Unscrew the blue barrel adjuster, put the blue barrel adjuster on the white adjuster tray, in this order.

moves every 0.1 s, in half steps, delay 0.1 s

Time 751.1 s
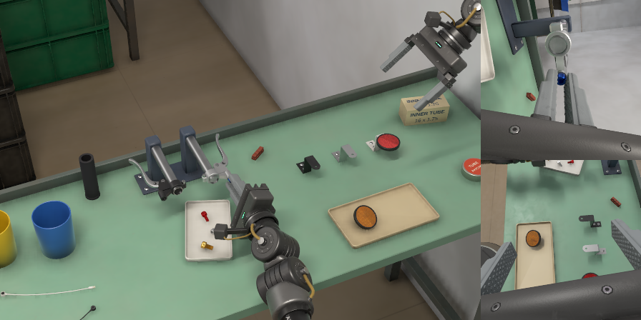C544 R580758578431568475452484586110e629672546 L494802555459505591520403514010e534801429

L501500502550494388500
L500500500549494391500e541526518
L500500500549494391500e521512510
L500500500548494390500e504502502
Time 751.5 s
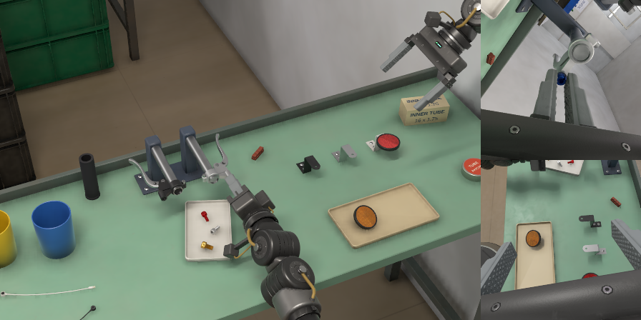C544 R580758578431568475452484586110e629672546 L494802555459505591447417481010e544808433

L500500500548494390500e504502502
L500500500549494391500e501500502
L500500500551494390500e499498498
L500500500551494390500e496498498
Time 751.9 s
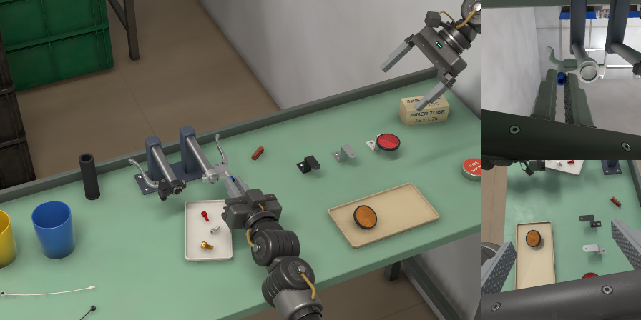C544 R580758578431568475452484586110e629672546 L494802555459505591409485460010e545809433

L500500500550494388500e501500502
L500500500550494388500e501502502
L500500500550492388500e500500500
L500500500548492390500e497498499
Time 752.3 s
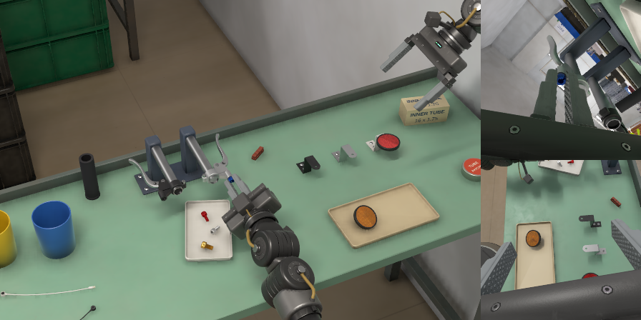C544 R580758578431568475452484586110e629672546 L494802555460505591431564466010e545809433

L500500500550494388500e500498500
L500500500550494388500e503500501
L500500500549494394500e501500502
L501500497536494417500e501504497
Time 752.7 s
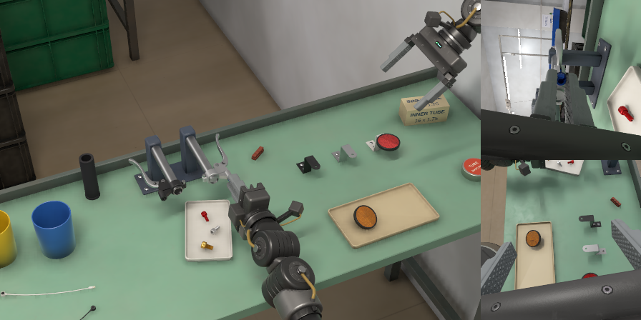C544 R580758578431568475452484586110e629672546 L494802555459505591498600494010e545809433

L501500494523496445500
L501500494511498473500
hold
hold
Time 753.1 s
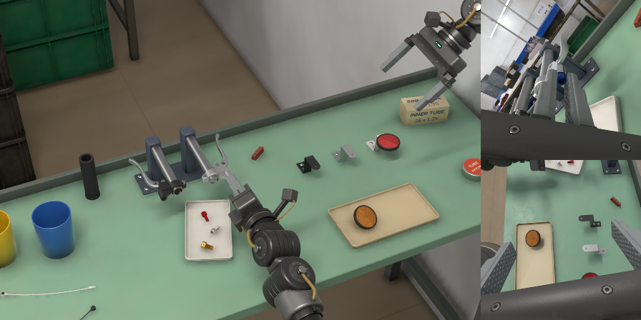C544 R580758578431568474452484586110e629673546 L494802555459505591539591513010e546810433

L502500499493502515510
L500500500484502533508
L500500500471504564500
L500498500458506591500e453468481
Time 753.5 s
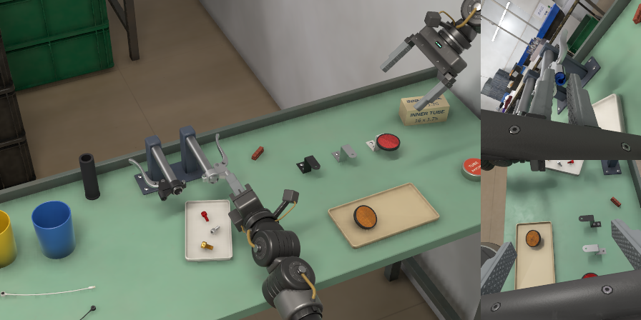C544 R580758578431568475452484586110e629673546 L494802555459505591531595508018e544809433

L500500500451506606500
L500500500451506609500
L500502500449506610500e453452488
L499500498450506612500
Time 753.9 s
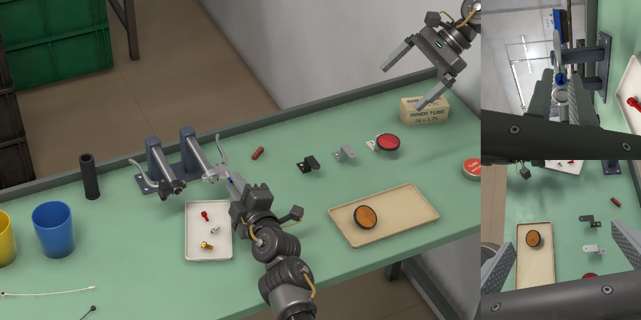C544 R580758578431568475452484586110e629672546 L494802555459505591465591479018e536802430

L499500498451506609500
L500500500451506609500e468440503
L501498502449506610500
L500498500449506610500
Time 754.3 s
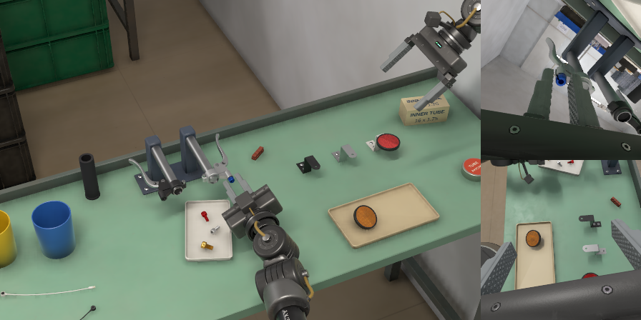C544 R580758578431568475452484586110e629673545 L494802555459505591414530460018e528792429

L500500500449506610500
L499500498451506609500e487434516
L500500500451506609500
L500500500451506609500
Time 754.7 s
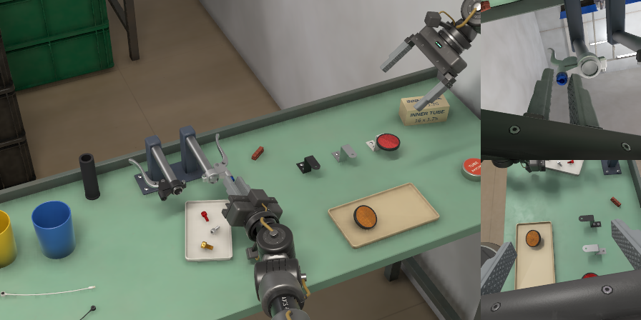C544 R580758578431568475452484586110e629672546 L494802555459505591425441469018e524776432

L500500500449506610500e500460514
L499500498449506610500e499480506
L502500499450506607500e499488503
L502500499450506607500e499494503
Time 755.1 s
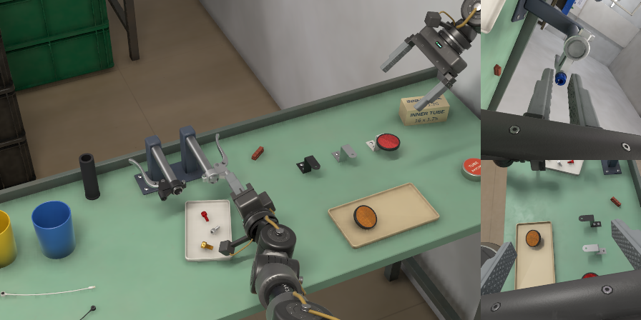C544 R581758578431568474452484586110e629672546 L494802555459505591480402496018e524771434

L501498502451506609500e501502502
L500500500450506612500e500506500
L500500500450506612500e501506497
L499500498450506612500e500502500
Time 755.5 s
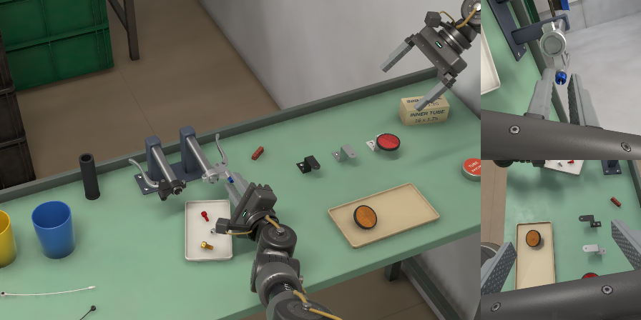C544 R580758578431568475452484586110e629672546 L494802555459505591551419528018e524770434

L500500500450506612500e502498503
L500500500449508610500e499496503
L500500500449506610500e500500500
L499498498449506610500e498502497
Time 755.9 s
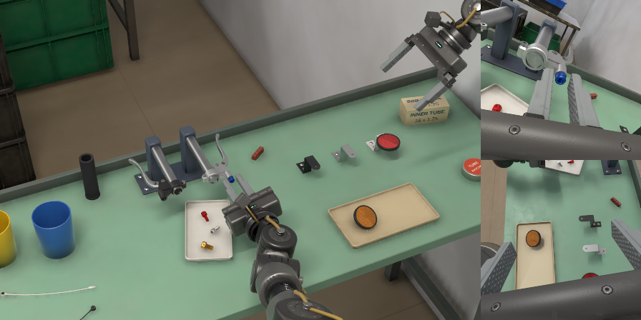C544 R580758578431568475452484586110e629672546 L494802555459505591590489541018e524770434

L502500499451506609500e500502500
L500500500454506602500e501504497
L500498500470506569500
hold
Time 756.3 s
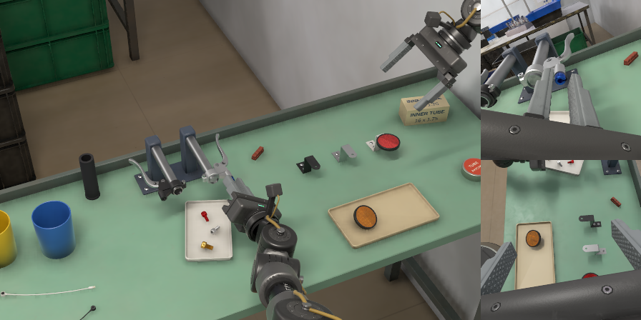C544 R580758578431568475452484586110e629672546 L494802555459505591570565528018e524770434

hold
L502500499500500500481
hold
L500500500
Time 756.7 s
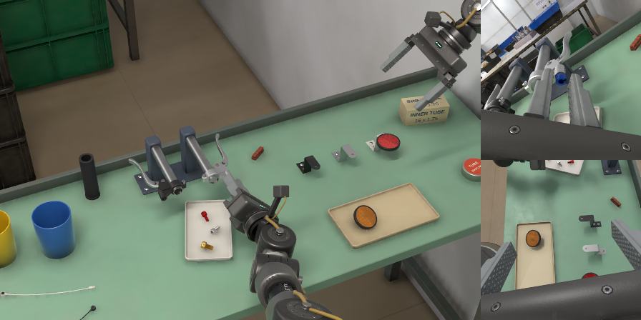C544 R580758578431568475452484586110e629672546 L494802555459505591562575523018e524770434

hold
hold
hold
L500502500519498458500
L500502500539494415500
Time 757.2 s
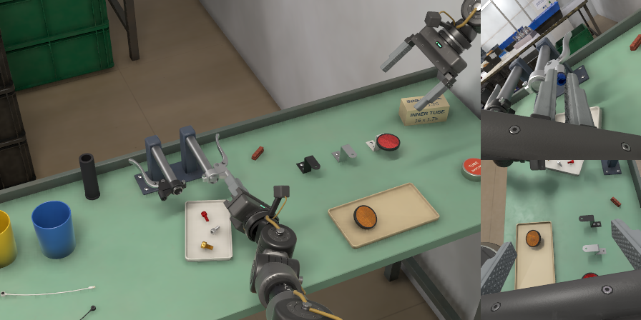C544 R580758578431568475452484586110e629672546 L494802555459505591562575523010e524770434

L500502500549494391500
L500502500550494388500
L500502500548494390500
L501502502550492388500
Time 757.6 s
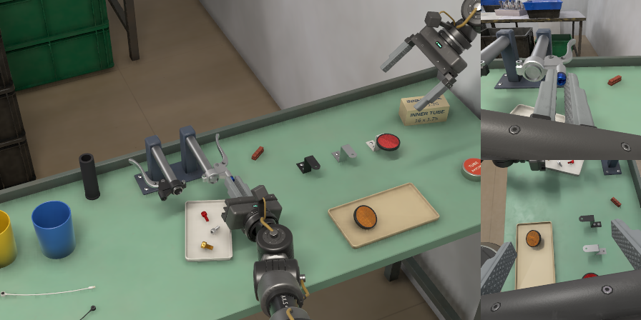C544 R580758577431568475452484586110e629672546 L494802555460505591591514539010e524781430

L501502502550492388500
L501500502550494388500
L501500502550494388500
L501500502548494390500
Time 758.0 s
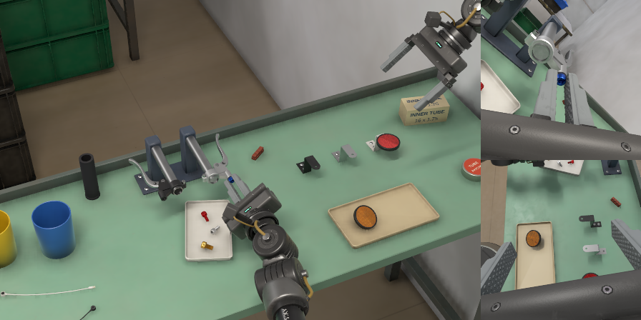C544 R580758577431568475452484586110e629672546 L494802555459505591569436534010e529793429

L501500502549492391500
L501500502549492391500
L501500502550494388500
L501500502549494391500
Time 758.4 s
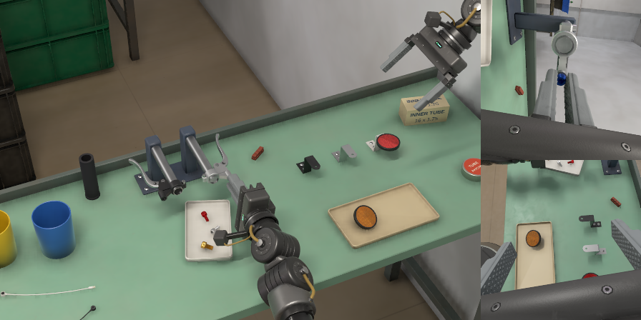C544 R580758578431568475452484586110e629672546 L494802555459505591501400506010e537804430

L501500502549494391500e538524517
L501500502549494391500e522510511
L501500502548494390500e508502504
L501500502548494390500e501498502
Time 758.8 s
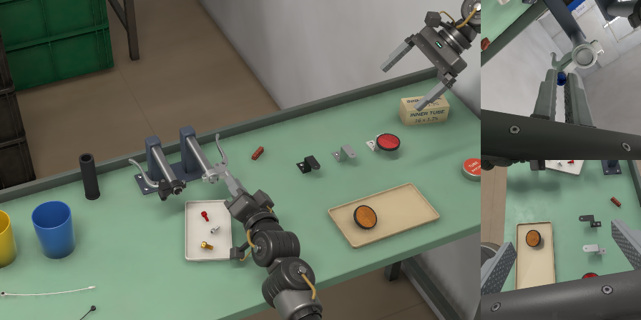C544 R580758578431568475452484586110e629672546 L494802555459505591433430473010e545809433

L501500502549494391500e494498499
L501500502549494391500e497498499
L501498502549494391500e501500502
L500500500550494388500e501498502
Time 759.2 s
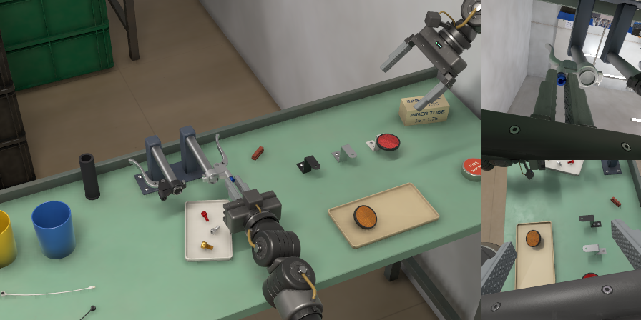C544 R580758578431568475452484586110e629673546 L494802555459505591409506459010e544809433

L500500500551494387500e497498499
L500500500550494388500e497498499
L500500500551494390500e501500502
L500500500549494391500e502500503
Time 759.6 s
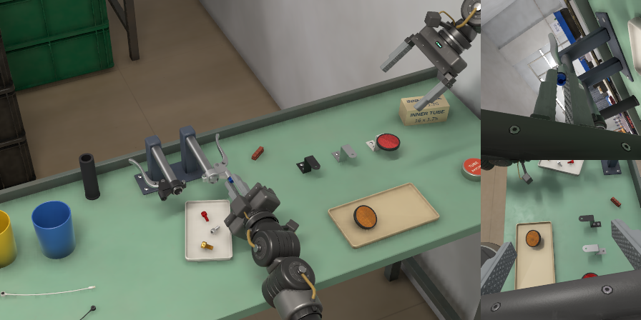C544 R580758578431568475452484586110e629672546 L494802555459505591445578471010e544809433

L498500501548492390500e498498501
L500500500548494392500e497498499
L501500497537494416500
L502500496523496445500e506506498
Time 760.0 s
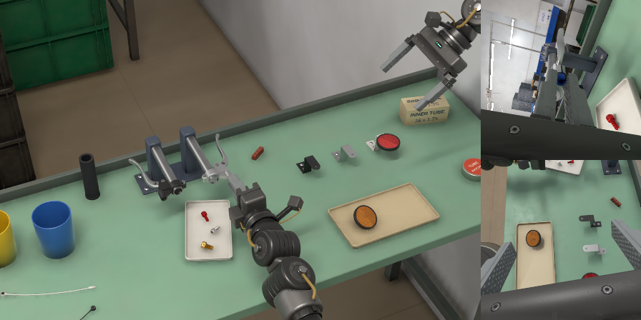C544 R581758578431568475452484586110e629672546 L494802555459505591516599502010e544809433

L502500496511498473500
hold
hold
hold
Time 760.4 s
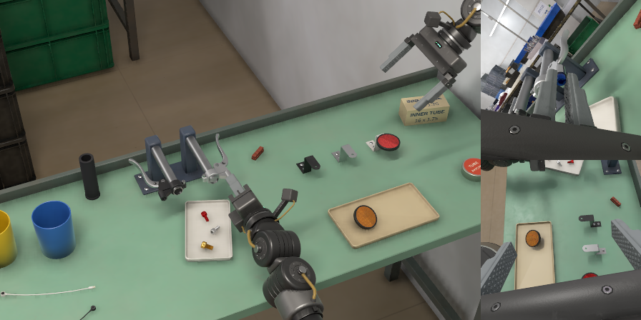C544 R580758578431568474452484586110e629672546 L494802555459505591540591513010e545809433

L502500499493502515510
L500500500484502533508
L501500502469504565500
L498500501458504591500e454468483
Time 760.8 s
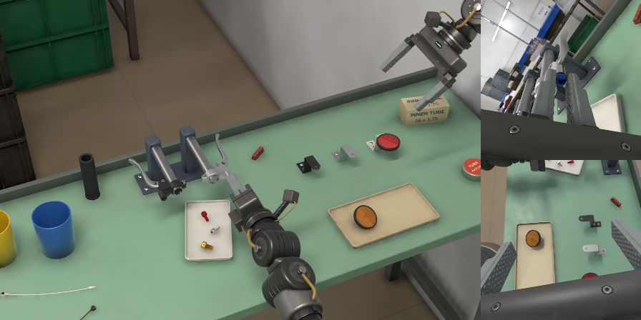C544 R580758578431568475452484586110e629672546 L495802555459505591531595509018e544809433

L498502501451506606500
L499500498449506610500
L499498498449508610500
L500500500449508610500e458448492
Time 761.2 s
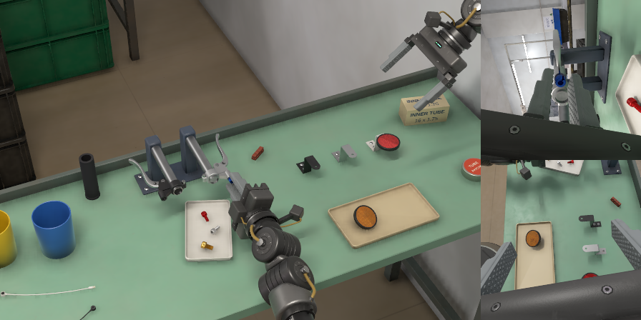C544 R580758578431568475452484586110e629672546 L494802555459505591456586475018e533800429

L500500500451506609500
L500500500452506610500e467440501
L500500500450506612500
L499500498451506609500
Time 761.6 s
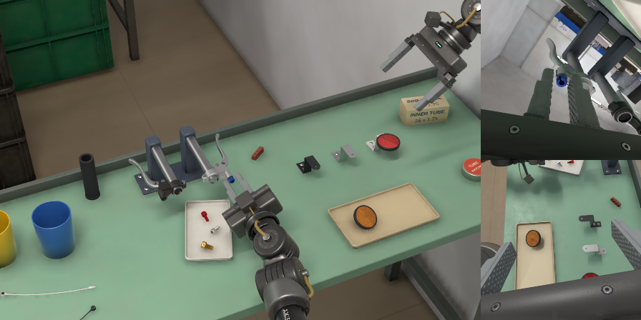C544 R580758578431568475452484586110e629672546 L495802555459505591414530460018e528791429

L502500499451506609500
L500500500450506607500e487432516
L500500500449506610500
L500498500449506610500
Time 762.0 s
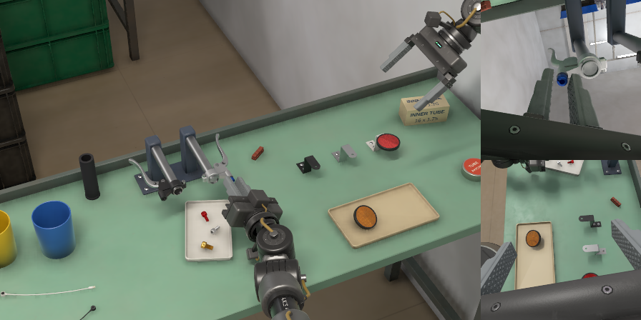C544 R580758578431568475452484586110e629672546 L494802555459505591420450467018e524779431

L500500500451506609500e502460513
L499498498451506609500e500482507
L500502500449506610500e501498502
L500500500449506610500e500500500
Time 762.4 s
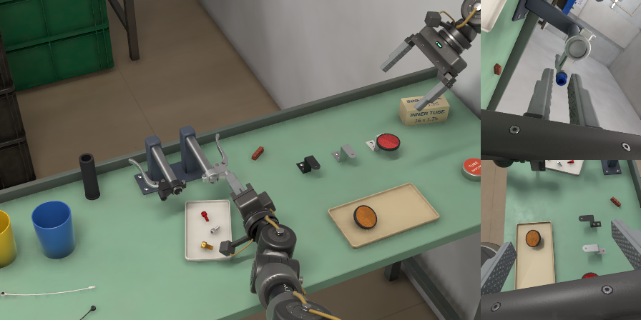C544 R580758578431568475452484586110e629672546 L494802555459505591479402496018e524770434

L500500500451506609500e501498502
L502500499452506610500e501498502
L502500499450506612500e500500500
L500500500449506610500e499504496
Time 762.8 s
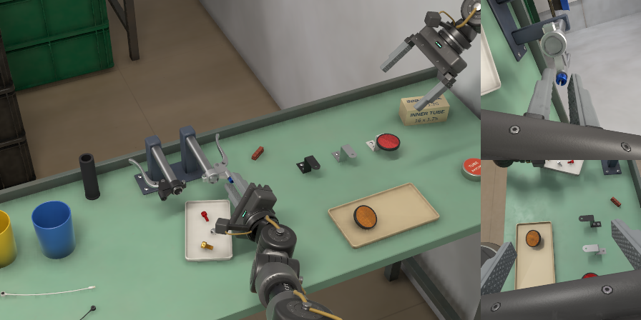C544 R580758578431568475452484586110e629672546 L494802555459505591552419528018e524770434

L500498500449506610500e499504498
L500500500450506612500e502504499
L500500500450508612500e501496502
L500500500451508609500e500498500
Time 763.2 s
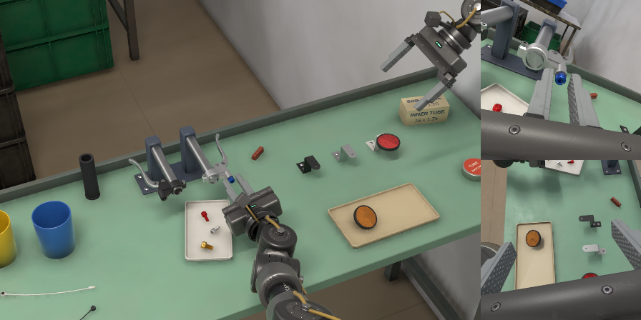C544 R580758578431568475452484586110e629672546 L494802555459505591590490542018e524771434

L500498500451506609500e500498500
L501500497454506602500e498502497
L502500499470504569500
L499500498487502531500
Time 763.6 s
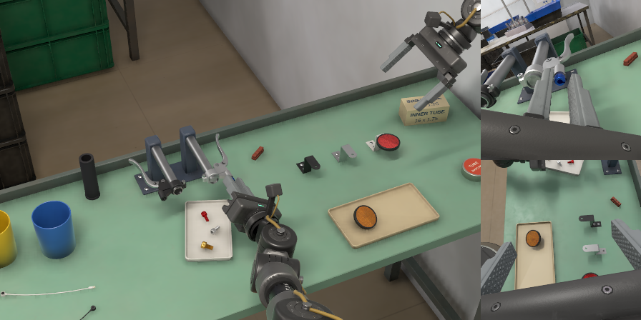C544 R580758578431568475452484586110e629673546 L494802555459505591571565528018e524770434

hold
L500498500500500500481
L500498500
hold
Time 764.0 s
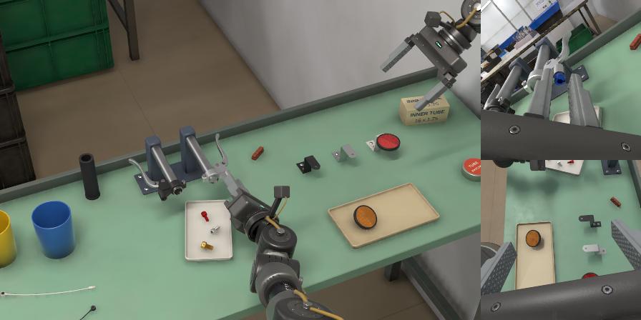C544 R580758578431568475452484586110e629673546 L494802555459505591561575523018e524770434

hold
hold
hold
L502502499519498458500
L502502499538496414500
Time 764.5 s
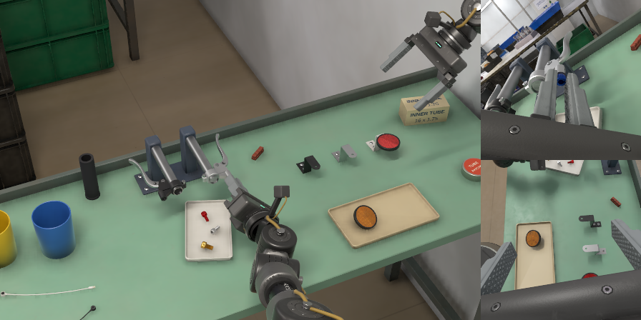C544 R580758578431568475452484586110e629673546 L494802555459505591561575524010e524770434

L502502499548494392500
L502502499548494390500
L503502501550494388500
L503500501550494388500
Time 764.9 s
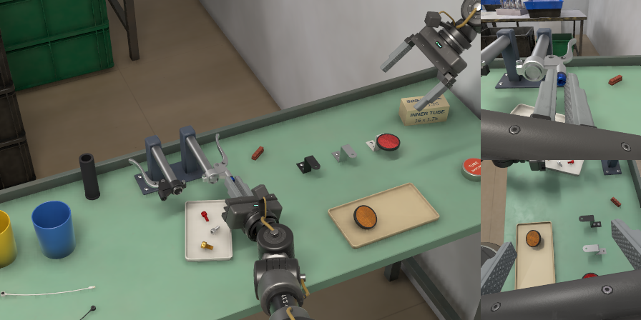C544 R580758578431568475452484586110e629673546 L494802555459505591591514540010e524781430

L503500501551494387500
L501500502551494390500
L501500502550492388500
L501500502550492388500
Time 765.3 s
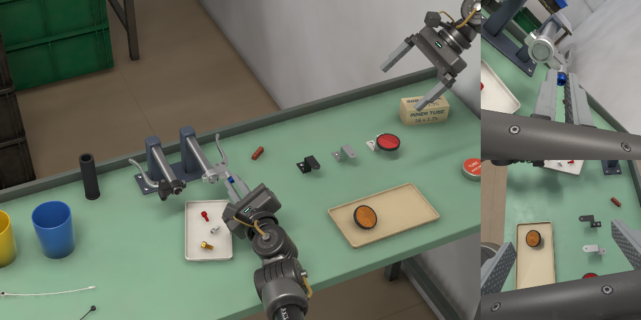C544 R580758578431568475452484586110e629673546 L494802555460505591569436534010e528793429

L501500502550494388500
L501500502550494388500
L501500502548494390500
L501500502550492388500
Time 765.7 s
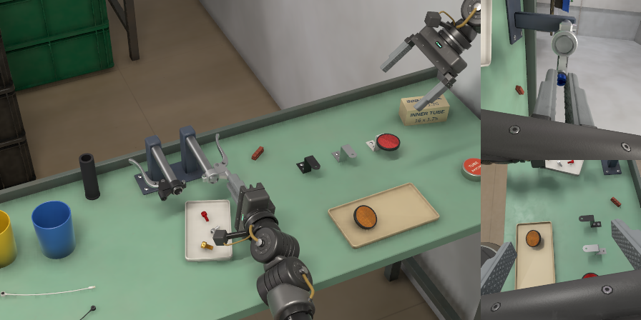C544 R580758578431568475452484586110e629673546 L494802555460505591502400506010e536803430

L501500502550492388500e547528519
L501500502549494391500e525512512
L501500502549494391500e504500502
L501500502550494388500e496496498
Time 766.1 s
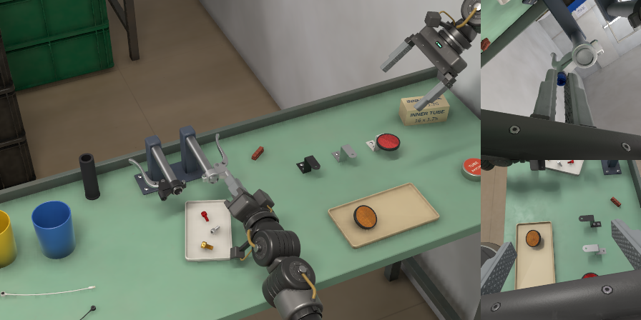C544 R580758578431568475452484586110e629672546 L494802555459505591433430474010e545809433

L501500502548494390500e500500500
L501500502551494390500e501500502
L501500502551494390500e500500500
L500500500551494390500e497498499
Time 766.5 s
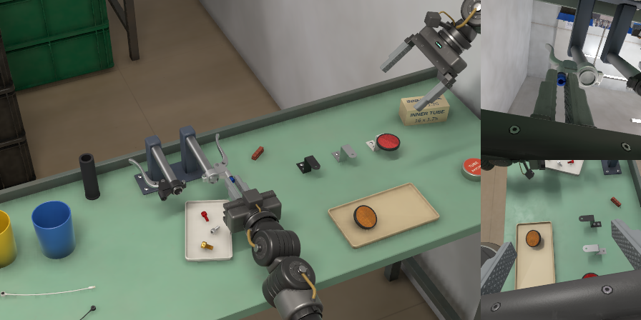C544 R580758578431568475452484586110e629673546 L494802555459505591409506459010e545809433

L500500500550494388500e498498501
L500500500550494388500e501500502
L500500500550494388500e501500502
L500500500550494388500e498498501
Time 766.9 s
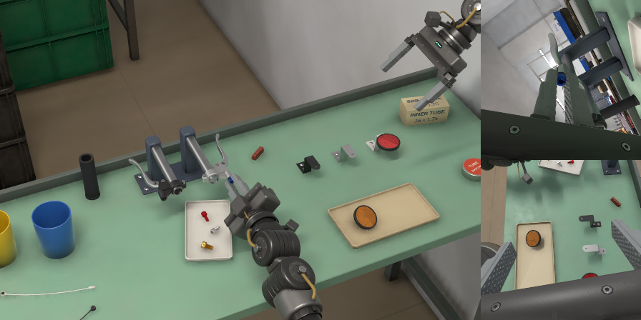C544 R580758578431568475452484586110e629672546 L494802555459505591445578471010e545809433

L500500500550494388500e497498499
L500500500547494395500e501500502
L502500499536494417500e503504501
L502500496523496445500e502506496
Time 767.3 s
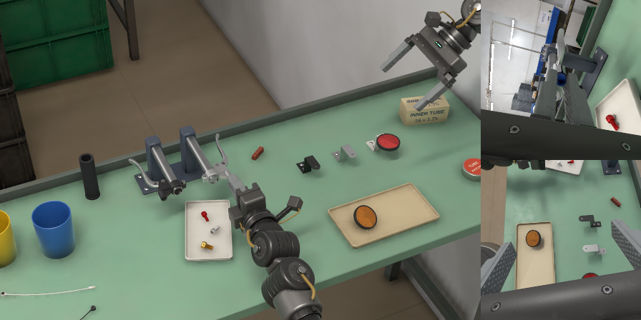C544 R580758578431568475452484586110e629672546 L494802555460505591516599502010e545809433

L502500496511498473500
hold
hold
L502500499493502515510
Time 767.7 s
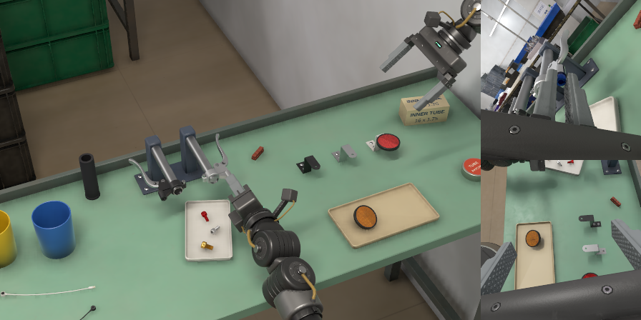C544 R580758578431568474452484586110e629673546 L494802555459505591540591513010e545809433

L501500502484502533508
L501500502469504565500
L501500502458506591500e454466483
L499500498451506606500
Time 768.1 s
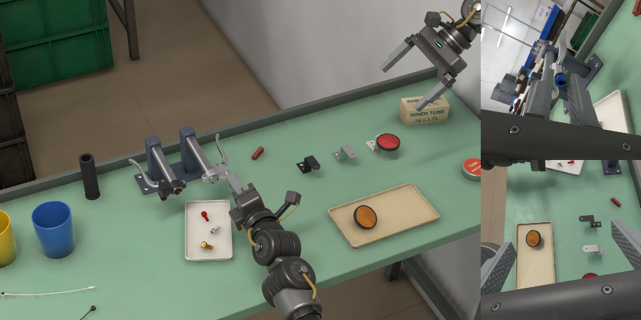C544 R580758578431568475452484586110e629673546 L495802555459505591519598503018e542808432

L499500498449506610500
L499500498449506610500
L500500500451506609500e457446493
L500500500449506610500
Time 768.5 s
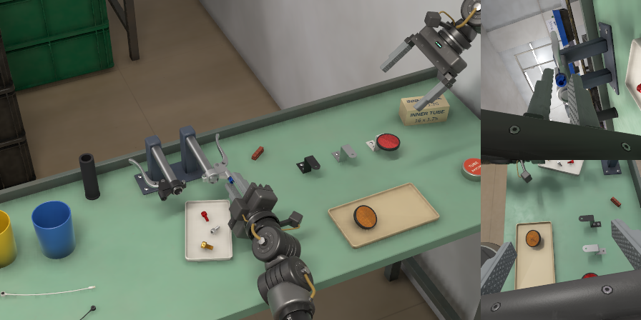C544 R580758578431568475452484586110e629672546 L495802555459505591448581472018e533799429

L500500500449508610500
L499500498449508610500
L499500498451506609500e478436507
L500500500451506609500
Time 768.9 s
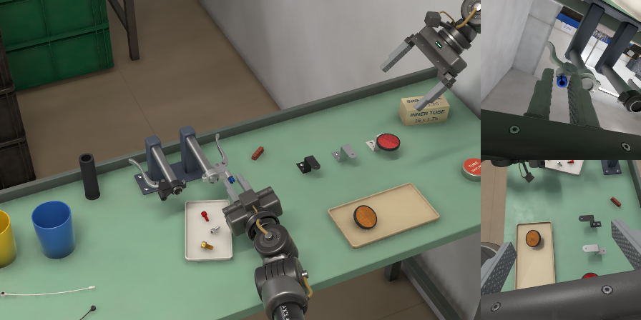C544 R580758578431568475452484586110e629673545 L494802555459505591409499459018e525785429

L500498500452506610500
L500500500449506610500e494434523
L500500500449506610500
L500498500451506609500e501460516
